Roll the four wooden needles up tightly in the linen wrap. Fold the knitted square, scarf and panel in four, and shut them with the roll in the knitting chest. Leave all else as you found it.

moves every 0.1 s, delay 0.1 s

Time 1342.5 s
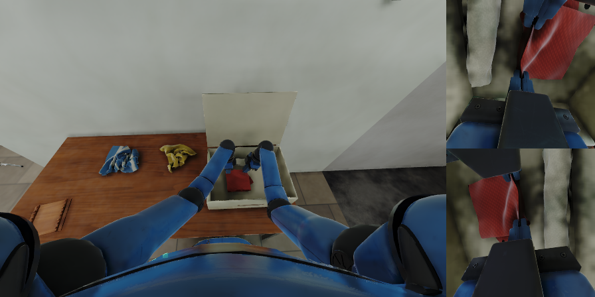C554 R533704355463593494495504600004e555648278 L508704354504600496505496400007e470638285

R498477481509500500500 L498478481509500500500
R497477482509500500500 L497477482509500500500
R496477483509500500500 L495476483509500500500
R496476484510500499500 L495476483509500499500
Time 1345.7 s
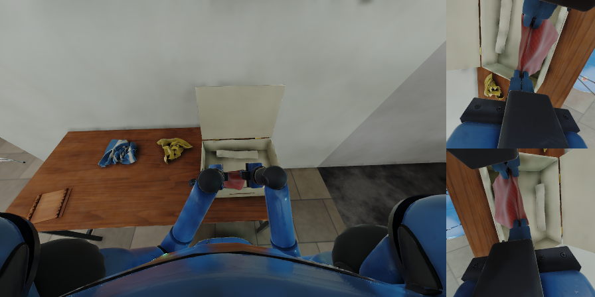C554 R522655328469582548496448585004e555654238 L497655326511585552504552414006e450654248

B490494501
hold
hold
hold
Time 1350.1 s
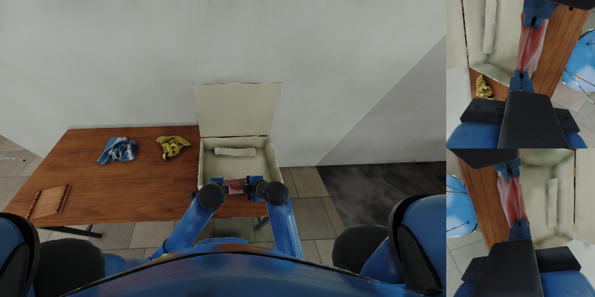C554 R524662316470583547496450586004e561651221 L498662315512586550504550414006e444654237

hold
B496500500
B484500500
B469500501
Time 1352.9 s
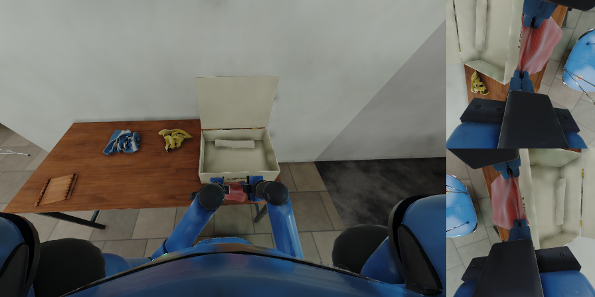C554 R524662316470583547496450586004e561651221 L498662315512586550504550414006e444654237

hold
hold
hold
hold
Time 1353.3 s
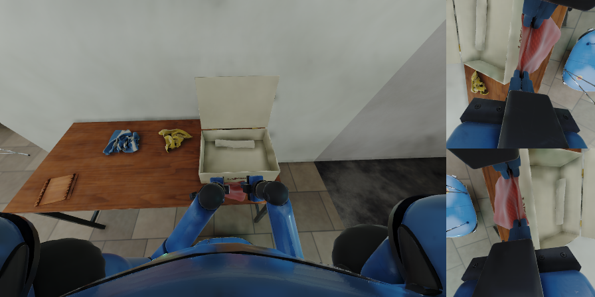C554 R524663316470583547496450586004e561651220 L498662315512586550504550414006e444654237

hold
hold
hold
R500500500 L500500500
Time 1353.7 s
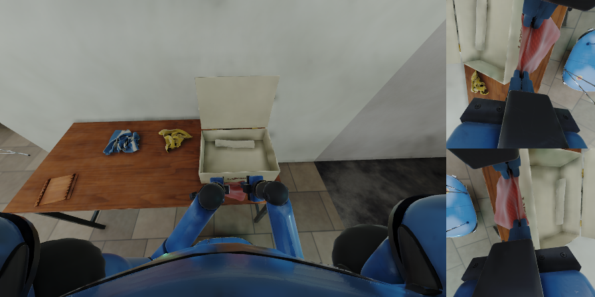C554 R524662316470583547496450586004e561651221 L498662315512586550504550414006e444654237

R500503500500500500500 L500503500499500500500
R500508500499500500500 L500508499
R500512499498500500500 L500512500499500501500
R500515499498500500500 L499515500498500501500
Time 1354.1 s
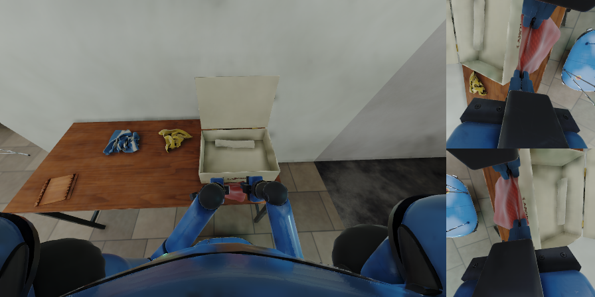C554 R524666316470584545496451587004e561651220 L499666315511586549504549413006e444654236

R500517500498500501500 L499517500497499500500
R500517500498500501500 L500517499498499500500
R500513500498500500500 L500514499498500501500
R500509499 L500509500
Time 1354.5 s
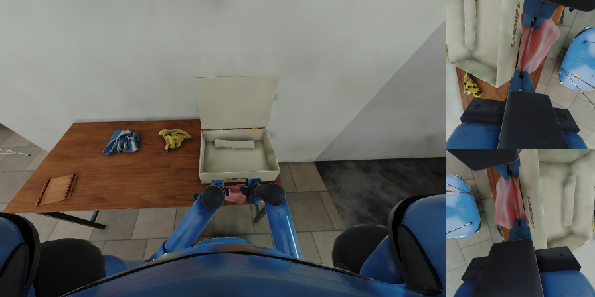C554 R524673316469585542496454589004e561651219 L498673315510588546504546411006e443654235

L500505500499500500500
R500501500
hold
hold
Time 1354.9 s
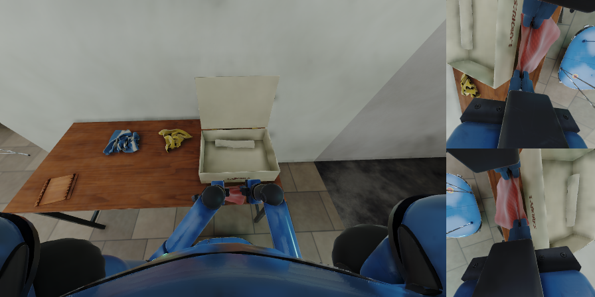C554 R524674316469585542496455589004e561650218 L498674315510589545504545411006e442654235

hold
hold
hold
R501499499 L500499499
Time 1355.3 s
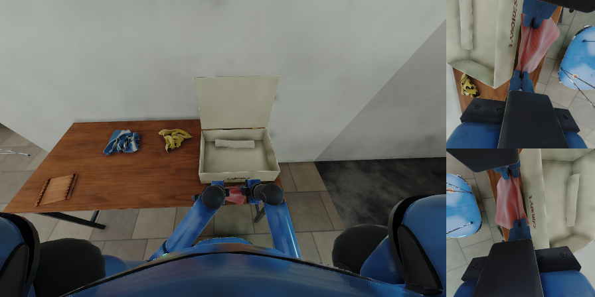C554 R524674316469585542496455589004e561650218 L498674315510589545504545411006e442654235

hold
hold
R500500500
hold
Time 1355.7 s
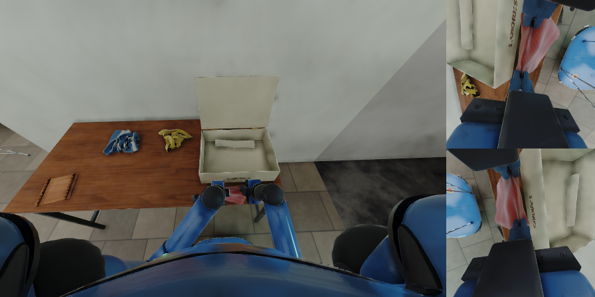C554 R524674316469585542496454589004e561650218 L498674315510589545504545411006e442654235

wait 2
B503500500
B511500500
B521500501
B528500501
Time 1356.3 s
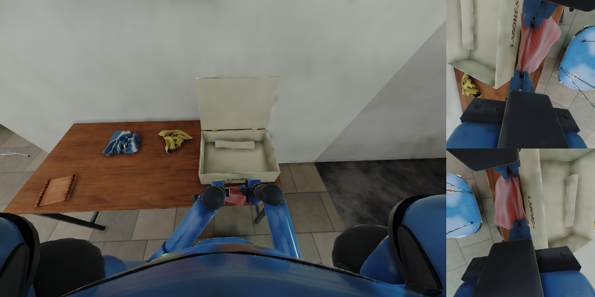C554 R524674317469585543496454589004e561651219 L498674315510588546504546411006e442654235

B533500501
B534500501
B532500501
B526501500
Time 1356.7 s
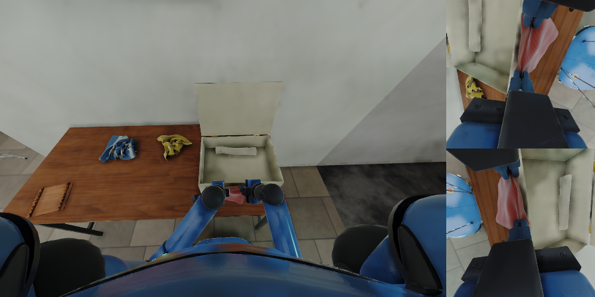C554 R524674315469585542496455589004e561650217 L498674314510589545504545411006e442654233

B519501500
B509500500
hold
hold
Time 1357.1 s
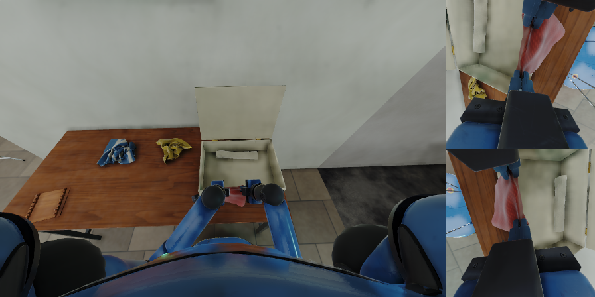C554 R524674315469585542496455589004e561650217 L499674314510589545504545411006e443654234

hold
hold
hold
hold
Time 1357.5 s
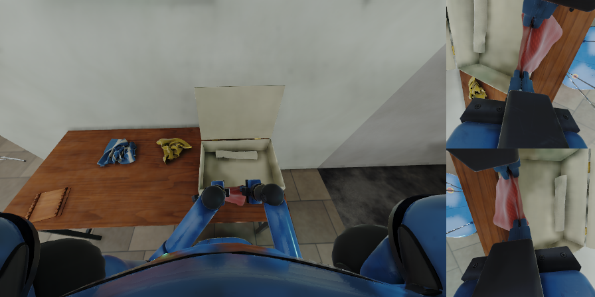C554 R524674316469585542496454589004e561650218 L498674315510589545504545411006e442654235

hold
hold
hold
hold
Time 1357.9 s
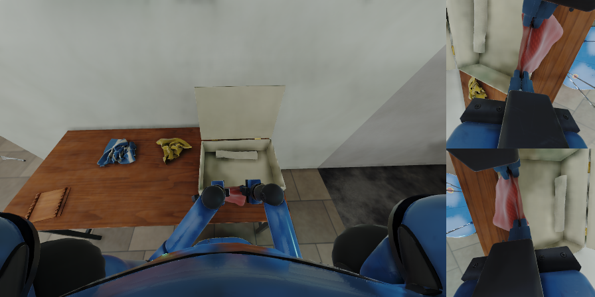C554 R524674316469585542496454589004e561650218 L498674315510589545504545411006e442654235

R500501503 L500501503
R500502507499500501500 L500502507499500501500
R500502510498499501500 L500502510
R500503512498499501500 L500503512498499501500
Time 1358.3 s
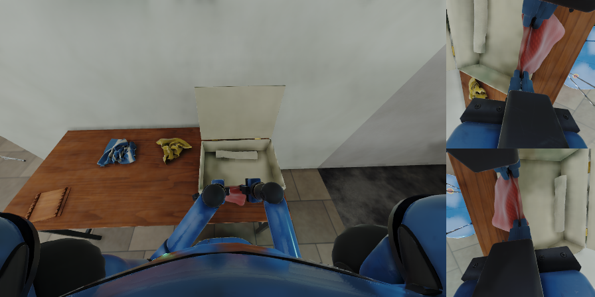C554 R524675318468585541496456590004e559651221 L499675317510589545504544411006e444654236

R500504514498499502500 L500504515498499502500
R501504516498500502500 L500504516498499502500
R500504517498500501500 L500504516497499501500
R500504517497499500500 L499504517497500501500
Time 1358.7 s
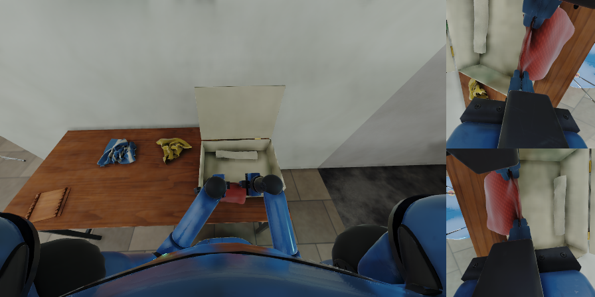C554 R524676325466586538497458591004e557653229 L498676324507591541504541409006e449654242

R499505516497499501500 L499505517497500501500
R499505516497500501500 L499505516
R500506515497500500500 L499506515497499501500
R500507515497500501500 L499507515496499501500
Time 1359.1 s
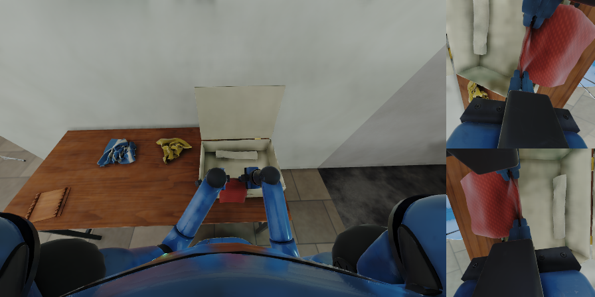C554 R524678331465587534496462592004e555654235 L498679330506592539504538408006e452654246

R500509514496500501500 L499509514496500501500
R500510513495499501500 L499511513495500501500
R500511512495499501500 L500511512495499501500
R500511512495500501500 L499511512495499501500
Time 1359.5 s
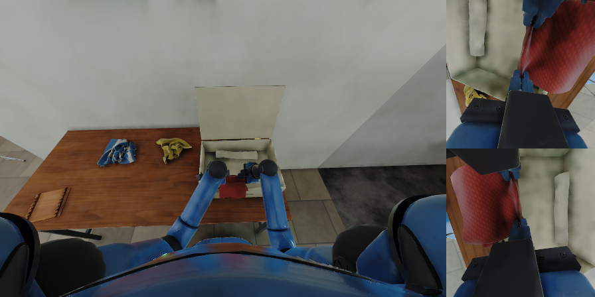C554 R523684338463589528496469595004e554654246 L498684337504595531504531405006e456653254

R500511512495500501500 L499511512495500501500
R500512512495500500500 L499512511495500501500
R500512511495500500500 L499513511495500501500
R499513510495500500500 L500513511495500500500
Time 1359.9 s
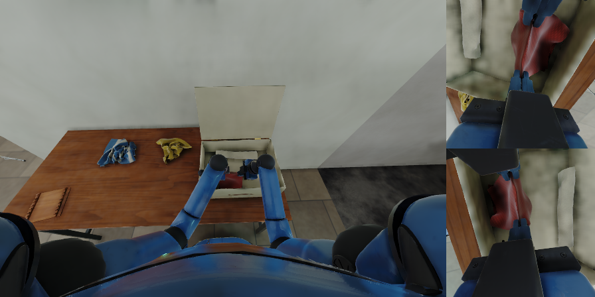C554 R523689344462590521496476597004e553654254 L498689342503597524504524403006e458651260

R500514509495500500500 L500513509495500500500
R500514509495500500500 L499514509495500500500
R500513509495500500500 L499514509495500500500
R500513509495500500500 L500514509495500500500
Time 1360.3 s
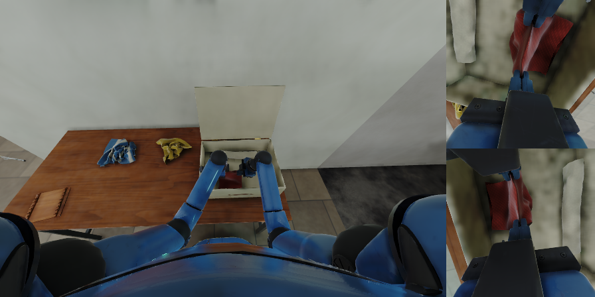C554 R523695348462591514496483599004e553653261 L497696347503599516504516401006e460649266

R500513509495500500500 L500513509495499500500
R500514510495500499500 L499513509495499500500
R500513511495500499500 L499512511495500500500
R499511511495500500500 L500512512495500500500
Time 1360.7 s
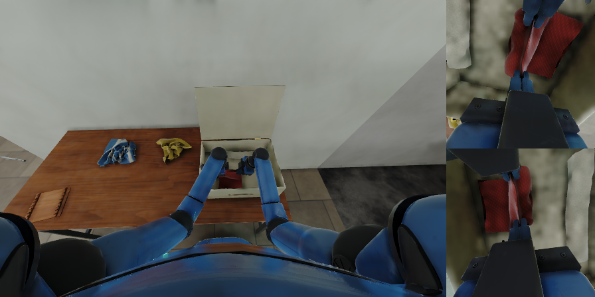C554 R523702352462592507496491599004e552651269 L497702351503600509504509400006e462646273

R499510512495500500500 L500511512495500499500
R500511512495500500500 L500510512495500499500
R500510513496500500500 L500509513496500500500
R499508514497500499500 L499509514497500500500
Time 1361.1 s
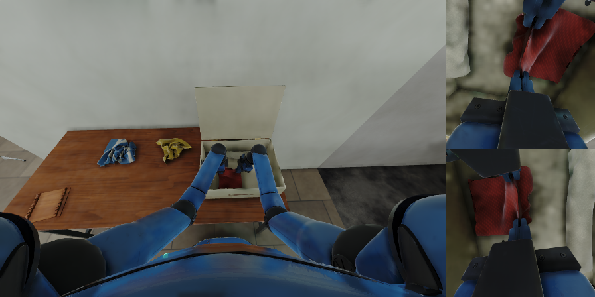C554 R522706358462592500496498600004e551648278 L497706357503600502504502400006e465642282

R499507515498500499500 L499508515498500500500
R500506516 L499506516
R500505517 L500505516
R500505517 L500504516
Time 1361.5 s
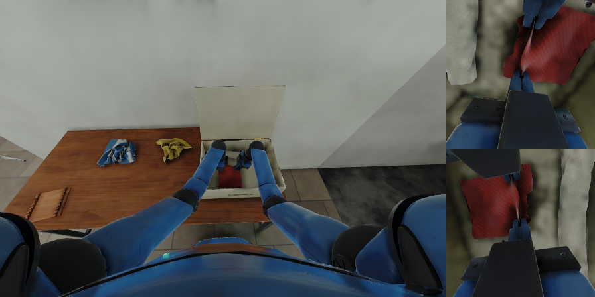C554 R522709365463593499495500600004e551644287 L497710364504600500504500400006e467636291

R500504517 L499504517
R499504517 L499504518
R499503516 L499504516
R500503515 L499504515
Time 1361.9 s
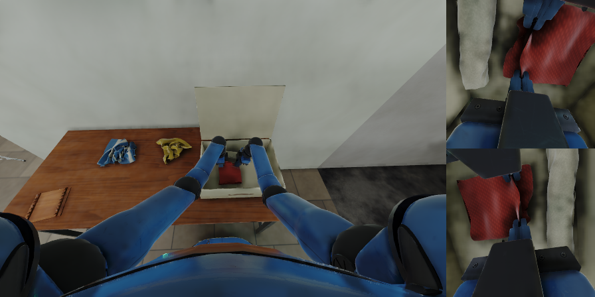C554 R522711372462593499495500600004e550638296 L497711371504600500504500400006e469628300

R500503512 L499504512
R500502509 L499504508
L499504504
hold
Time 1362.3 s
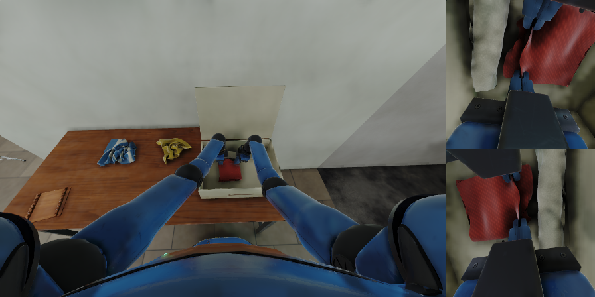C554 R522711376462593499496500600004e550635301 L497711375504600500504500400006e470621306

hold
R500498497 L499500497
R500494494501500500500 L498496493501500501500
R499489489502500500500 L498491489503500501500
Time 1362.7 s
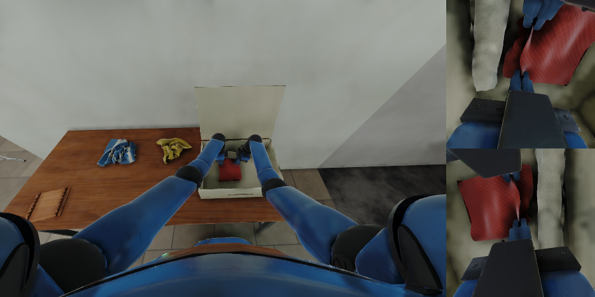C554 R522710375463593500496498600003e550637297 L497710374504600501504500400006e469625302

R499484484502500500500 L498485484503500501500
R499480480503500500500 L499480480504500500500
R499477479504500500500 L499477479505500500500
R499476480505500500500 L499477480505500500500
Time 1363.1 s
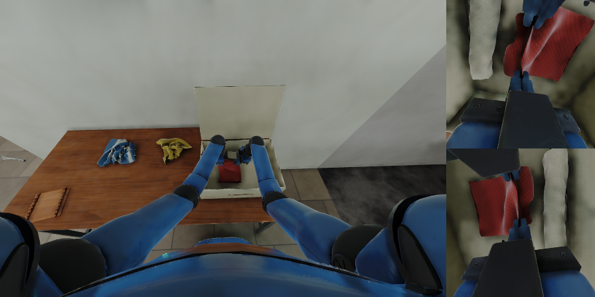C554 R521702367463593505496493600003e551644285 L496702366504600507504507400006e465638288

R500476482505500500500 L500476482506500500500
R501476483506500500500 L501476484506500500500
R501476484507500499500 L501476484507500500500
R501475484507500499500 L501475483508500499500
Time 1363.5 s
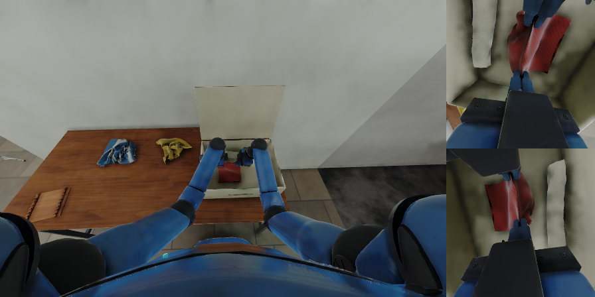C554 R522691360464592514496484599003e551649273 L496691359504599516504516401006e463645277

R501474483507500499500 L500475483507500499500
R501475483508500499500 L500474483507501499500
R501476484508500499500 L501475484508501499500
R501475485507500499500 L501475484508500499500
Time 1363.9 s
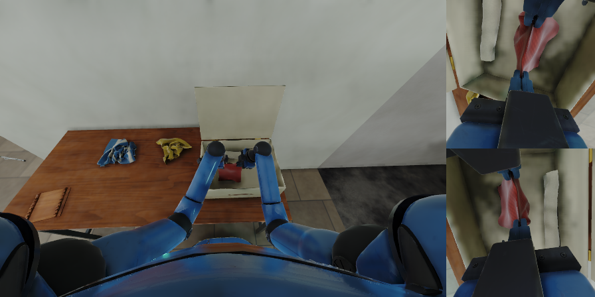C554 R522680353465590525496472596003e552652263 L497680352506596528504527404006e460649268

R501475485508501499500 L501475484508500499500
R501475485508501499500 L501475485508501499500
R501475485508500498500 L501475485508501499500
R501475485508500498500 L501475485508501499500
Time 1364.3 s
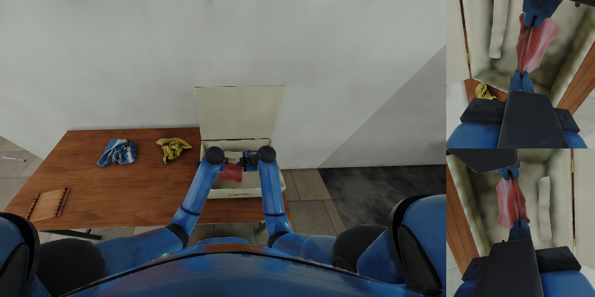C554 R523669346467588535496461592003e552654255 L497669345508592539503539408006e458651260

R501476484508501499500 L501475485508501498500
R501476484508501499500 L501476483508501498500
R501477483508501498500 L501478482507501499500
R501482479507501498500 L501482479507500499500
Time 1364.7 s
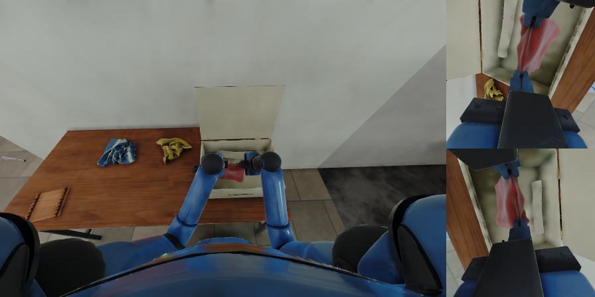C554 R523658339470584546497451587003e554654247 L498659338511586549503549413006e456653253

R501487475506500500500 L501487476506500499500
R501491475505500500500 L501491475505500500500
R501495477504500500500 L501495477504500500500
R501497482503500500500 L501497482503500500500
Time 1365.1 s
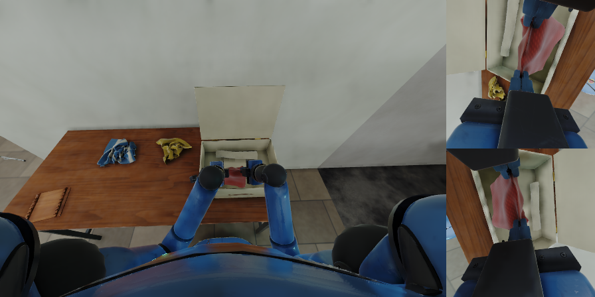C554 R524654329470580552497444583003e556654235 L498654328512582556504556417006e451654245

R501498488502500500500 L500498488502500500500
R500500494 L500499494
R500500499
hold
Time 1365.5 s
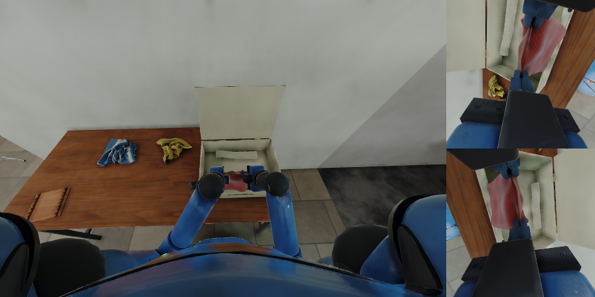C554 R524654325470579554497443582003e558653230 L498654324512581557504557418006e450654243

hold
L500500500
hold
R500500499 L500500499
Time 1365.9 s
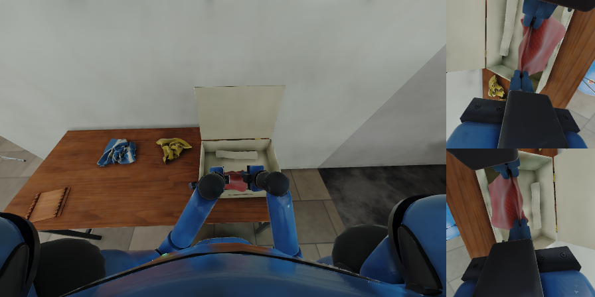C554 R524654325470579554497443582003e558653230 L498654324512581557504557418006e450654243

R500501499
hold
L500500500
hold
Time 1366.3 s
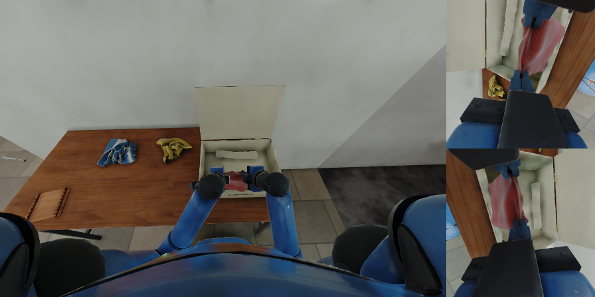C554 R524654325470579554497443582003e558653230 L499654324512581557504557418006e450654243

hold
hold
hold
B493500500
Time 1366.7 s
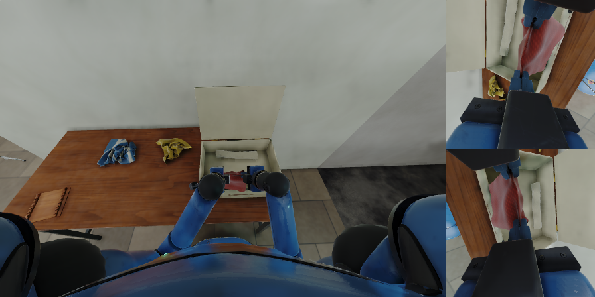C554 R524654325470579554497443582003e558653230 L499654324512581557504557418006e450654243

B480500500
R500498497 B465501499
B456501499
B454501499
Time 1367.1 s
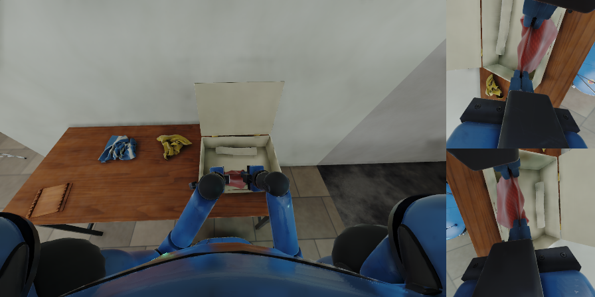C554 R524654324470579553497444583003e558653228 L498654323512582556504556417006e450654241

B462501499
B477501499
hold
hold
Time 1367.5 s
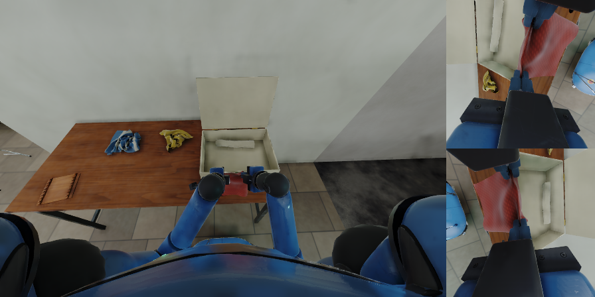C553 R524653326470579554497442582003e558653233 L498653325512581558504558418006e449655246

hold
hold
hold
hold
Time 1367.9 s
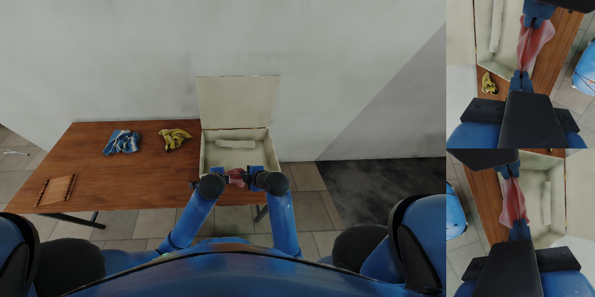C554 R524654325470579553497443582003e558653229 L499654324512582557504557418006e450654242

hold
hold
hold
hold
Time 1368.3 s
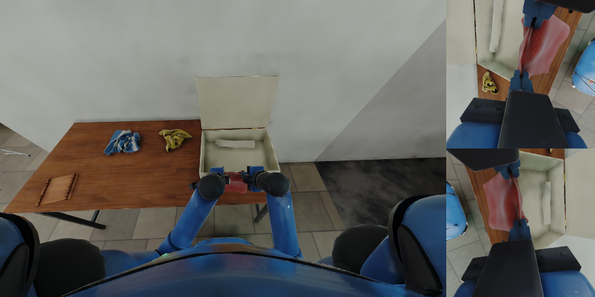C554 R524654325470579554497443582003e558653230 L499654324512581557504557418006e450654243

B500500500
hold
hold
R500500499500500500500 L500500499500500500500
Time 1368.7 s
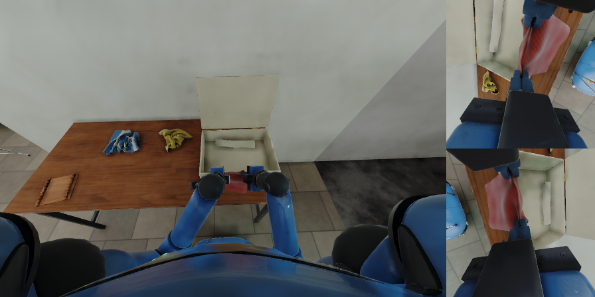C554 R524654325470579554497443582003e558653231 L499654324512581557504557418006e450654243

R500504500499500500500 L500504500499500500500
R500508500498500500500 L500508499498500500500
R500512498496499501500 L500512497496499501500
R501516495495499501500 L500516495495499501500
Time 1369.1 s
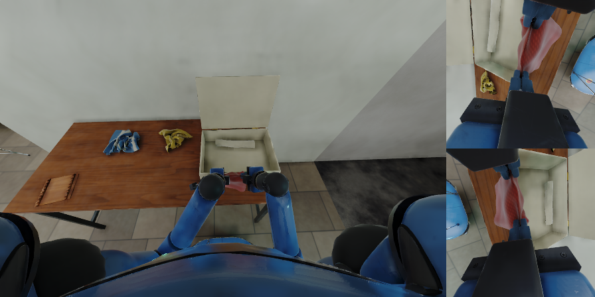C554 R524657324470581550496446584003e558653229 L499657323511584554504554416006e449654242

R501519495494499500500 L501519495494500501500
R500520496494499500500 L500521495493500501500
R501522497494500501500 L500521497493499500500
R501522497493500501500 L500522498493499500500
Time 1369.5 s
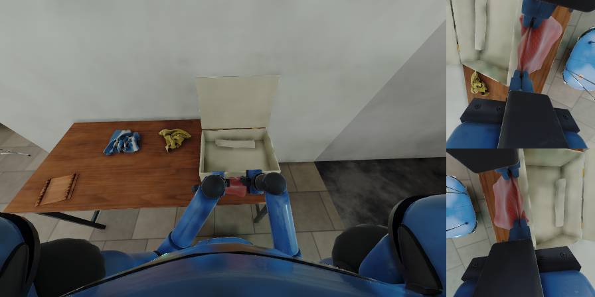C554 R524666323468585543496454589003e558653228 L499666321510588546504546411006e448654242

R500520498494499501500 L500520498494500501500
R500517499495499500500 L500517498495500500500
R500513499495500500500 L500513499496500500500
R500509499 L500509499497500500500
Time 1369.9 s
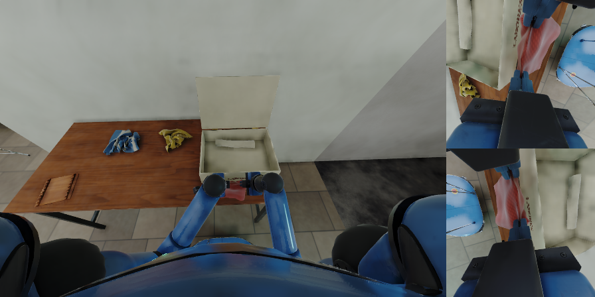C554 R524674322468588535496461592003e557653229 L499674321509592539504539408006e448654241

R500505499498500500500 L500504499
hold
L500500500
hold
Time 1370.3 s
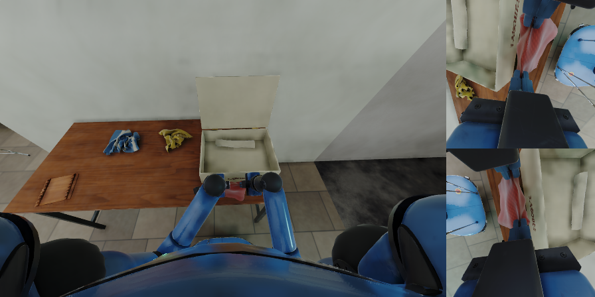C554 R524676322468588534496463593003e557653229 L499675321509592538504538408006e448654241

hold
hold
hold
hold
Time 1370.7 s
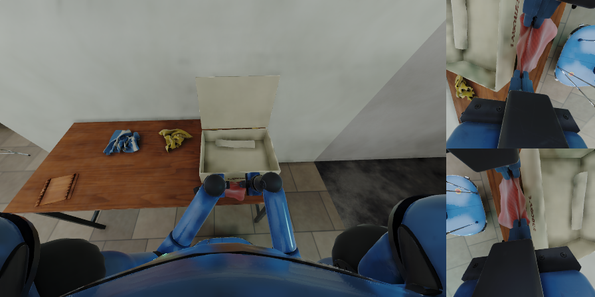C554 R524675322468588534496463593003e557653229 L499675321509592538504538408006e448654241

L500499500
hold
hold
hold
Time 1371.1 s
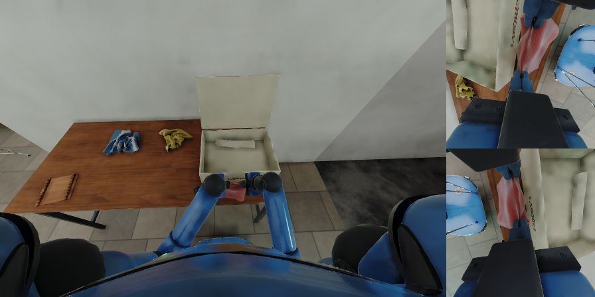C554 R524675322468588534496463593003e557653229 L499675321509592538504538408006e448654241

hold
hold
hold
hold
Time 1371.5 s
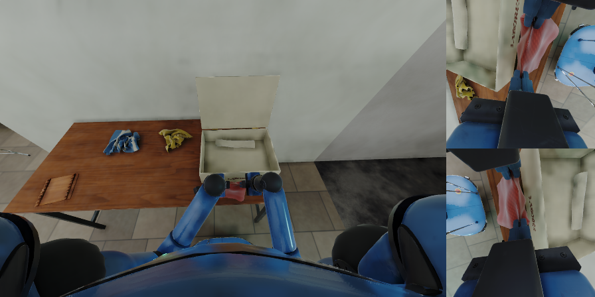C554 R524675322468588534496463593003e557653229 L499675321509592538504538408006e448654241

hold
B504500500
B511500500
B521500501
